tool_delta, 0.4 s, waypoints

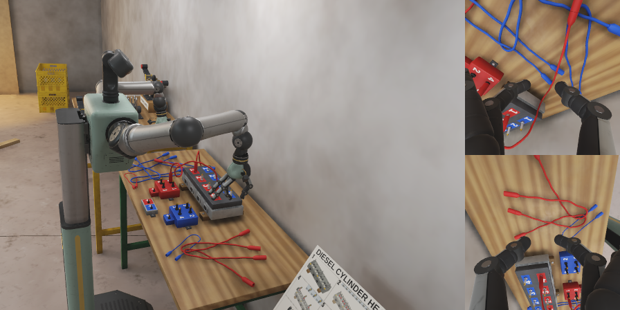R 82 733 1368, 0 100 -1, -94 0 -33, 33, tips 0 -26 145, 23 102 129, 0 25 146, -23 102 129. L -320 832 2160, 19 97 -12, 38 4 92, 34, tips 0 27 145, 23 -100 131, 0 -25 146, -23 -99 133. Base. Camera 1026, 3 38 92, 100 -9 0

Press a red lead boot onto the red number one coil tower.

R500500500t500499500i500500501m500500500r500500500 L504505505500508502501t500500500i500497497m500500500r500496496
